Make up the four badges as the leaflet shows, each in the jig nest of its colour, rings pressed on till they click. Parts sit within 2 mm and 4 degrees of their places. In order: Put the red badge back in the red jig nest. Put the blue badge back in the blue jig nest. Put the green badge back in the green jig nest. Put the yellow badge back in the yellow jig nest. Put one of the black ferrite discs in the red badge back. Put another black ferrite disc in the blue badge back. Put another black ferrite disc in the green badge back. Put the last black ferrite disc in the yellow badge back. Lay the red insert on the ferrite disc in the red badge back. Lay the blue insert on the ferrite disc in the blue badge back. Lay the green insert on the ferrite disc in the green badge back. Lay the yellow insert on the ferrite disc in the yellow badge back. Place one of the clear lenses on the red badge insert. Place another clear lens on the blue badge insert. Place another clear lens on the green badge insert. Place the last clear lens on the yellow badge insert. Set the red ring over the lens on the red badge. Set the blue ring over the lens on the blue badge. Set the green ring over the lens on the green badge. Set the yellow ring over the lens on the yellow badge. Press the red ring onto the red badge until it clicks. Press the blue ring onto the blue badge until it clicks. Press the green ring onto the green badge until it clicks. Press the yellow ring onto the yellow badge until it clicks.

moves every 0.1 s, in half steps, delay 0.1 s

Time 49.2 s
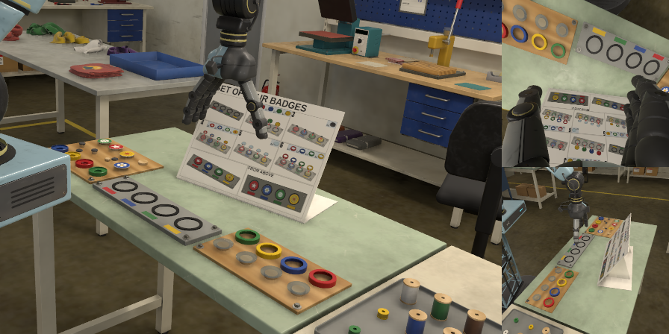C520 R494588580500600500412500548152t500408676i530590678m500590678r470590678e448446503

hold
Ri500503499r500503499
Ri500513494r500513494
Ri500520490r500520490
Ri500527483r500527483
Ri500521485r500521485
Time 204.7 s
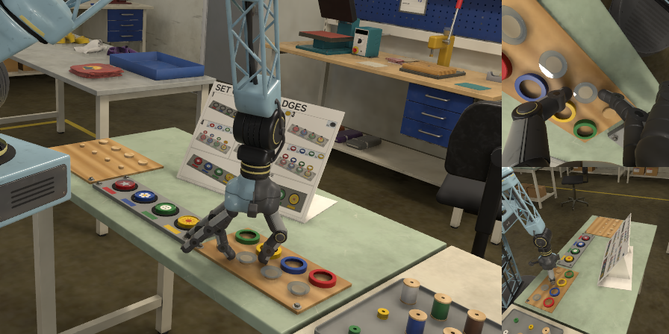C520 R511644527500600500400500506044t500465676i530624657m500533678r470625657e484469488

Rt500505500m500496500
Rt500501500m500498500
Ri500497503r500498502
R500496500i500495504r500496503
R500488500t500502499i500496503m500497499r500496503
R500482500i500497502r500497502
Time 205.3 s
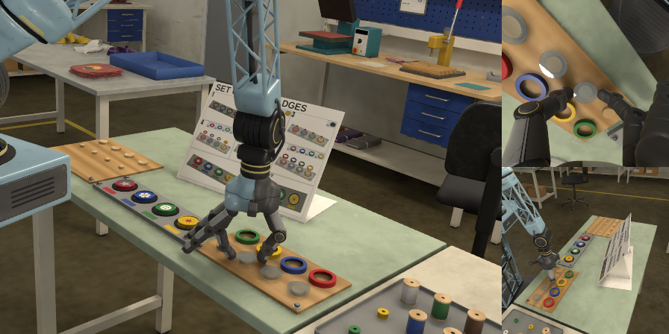C520 R511643527500600500400500506042t500466676i530620661m500532678r470620660e483468487

R500478500i500496503r500495504
R500482500
hold
hold
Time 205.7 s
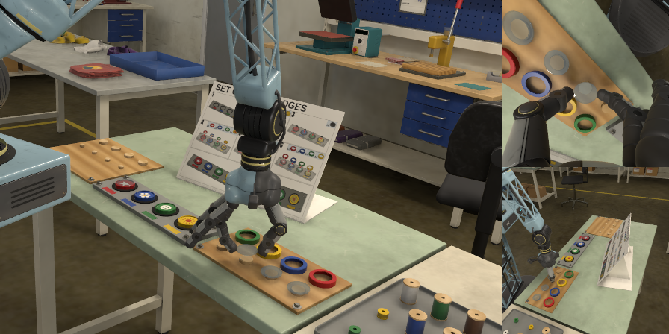C520 R511639527500600500400500506042t500467675i530616664m500532678r470616664e482466485

R493494507
R484488518500498500500
R468486533500496500500
R453490549500496500500
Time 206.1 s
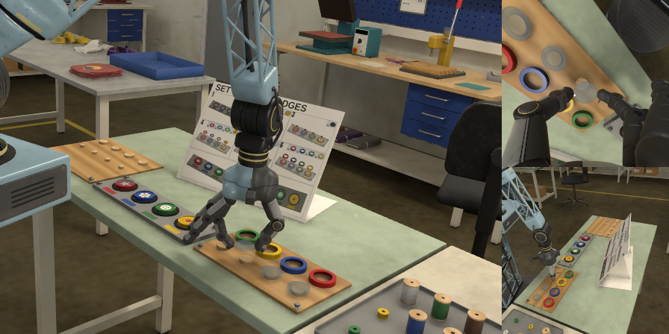C520 R508638530500600500400500505042t500467675i530616664m500532678r470616664e481465486

R438494566500496500500
R430498574500494500500
R428498576499494501500
R428500575500494503500
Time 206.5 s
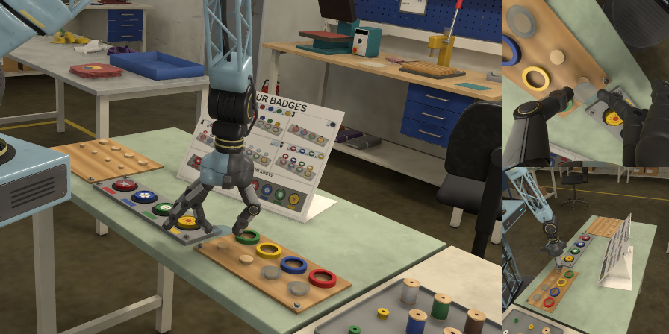C520 R493637546500600500400500501042t500467675i530616664m500532678r470616664e473463501

R428500575501494501500
R428500576500494500500
R427498577500494500500
R428500576500494500500
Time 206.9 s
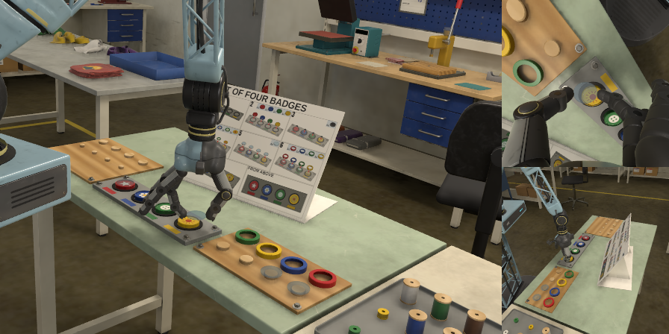C520 R479637561500600500400500497042t500467675i530616664m500532678r470616664e468463511

R430500574501492501500
R430500577501492501500
R430500577500494500500
R428500575500494500500
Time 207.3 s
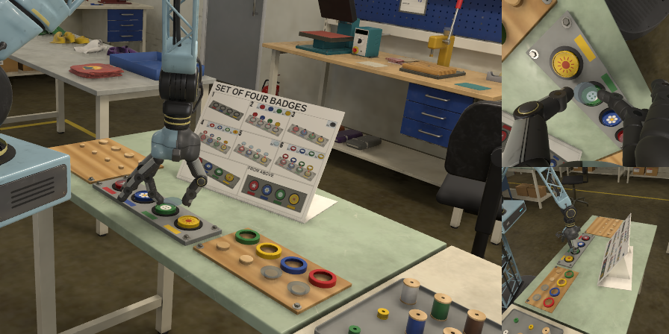C520 R462637580500600500400500491042t500467675i530616664m500532678r470616664e459464527

R430502574
R436504569503496500500
R450506555503494500500
R463510537500494500500
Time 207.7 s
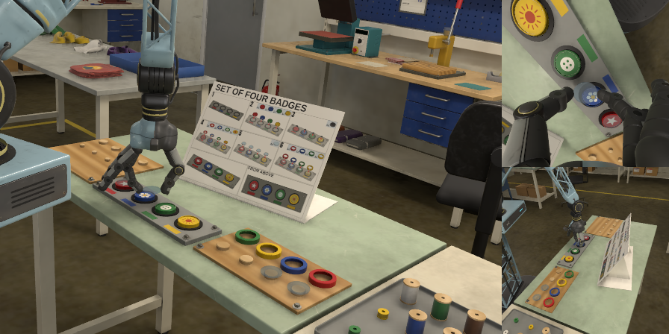C520 R449637593500600500401500488042t500467675i530616664m500532678r470616664e453466536

R481514521500496500500
R494516508
R499512501501498501500
R499508499
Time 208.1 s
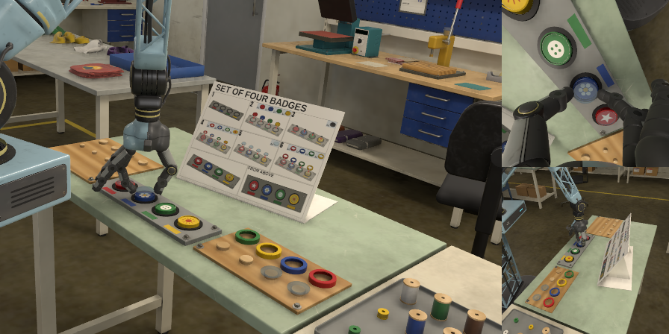C520 R445641597500600500401500486042t500467675i530616664m500532678r470616664e451470541

hold
hold
hold
hold
Rt500501500m500498500
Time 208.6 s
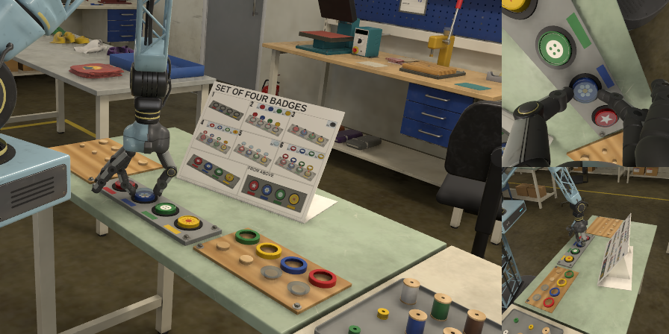C520 R445641597500600500401500485042t500467675i530616664m500532678r470616664e451470541

Rt500501500m500499500
Rt500499500m500501500
Rt500499500
Rt500498500m500501500
Rt500498500m500502500
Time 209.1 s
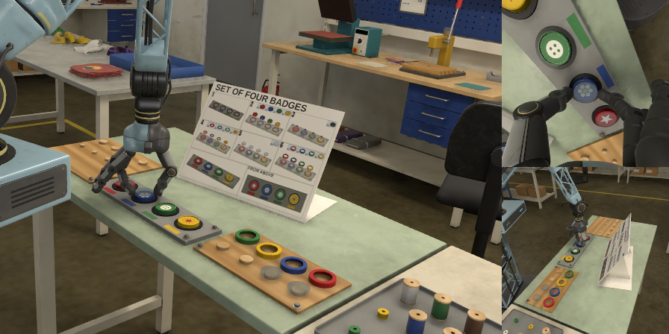C520 R445641597500600500401500485044t500466676i530616664m500533678r470616664e451470541

Rt500498500i500501500r500501500
Rt500498500i500504497m500502500r500505496
Rt500498500i500506495r500506495
Ri500505496r500506495
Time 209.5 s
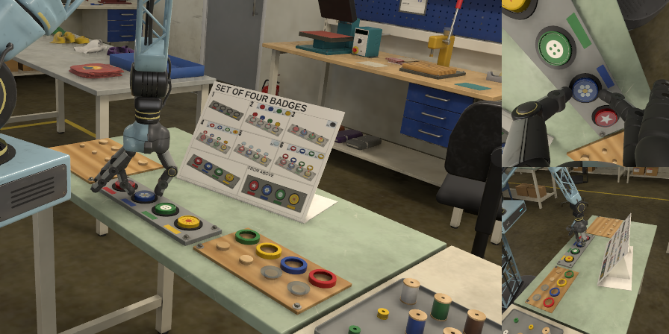C520 R445641597500600500401500485048t500464676i530618663m500535678r470618662e451470541

Ri500503497r500505496
Ri500505496
Rr500501499
Ri500503497
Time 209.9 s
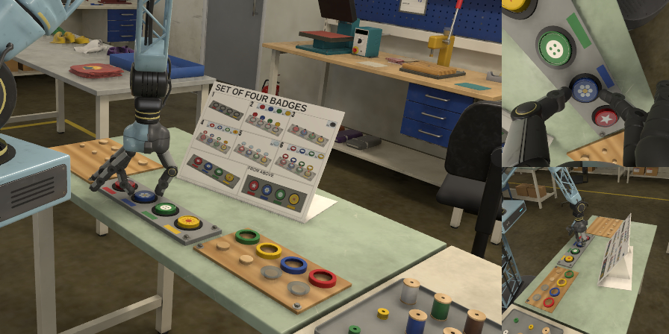C520 R445641597500600500401500485049t500463676i530623658m500535678r470624657e451470541

hold
Rr500502498
hold
R500494500
R500484500499500499500
